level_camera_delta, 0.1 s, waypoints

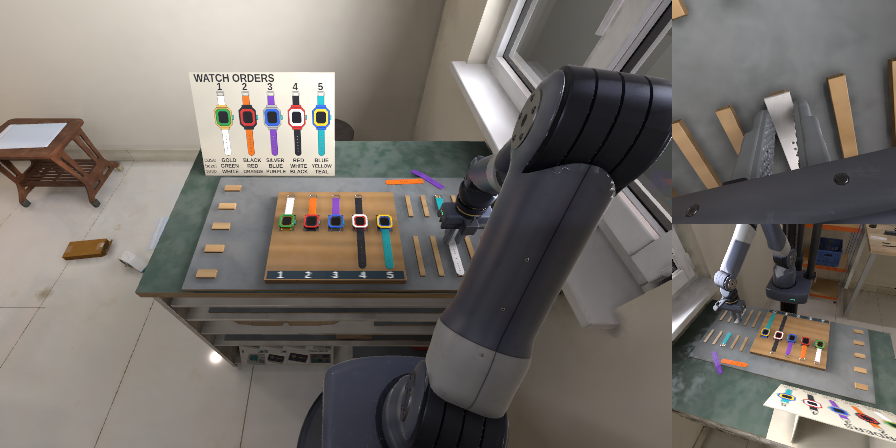R 306 633 446, 0 100 0, 100 0 0, 19. Base. Head 0 52. Camera 1522, 0 79 62, 100 0 0

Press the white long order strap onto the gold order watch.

R500500500499500501492 B500499500 E500500
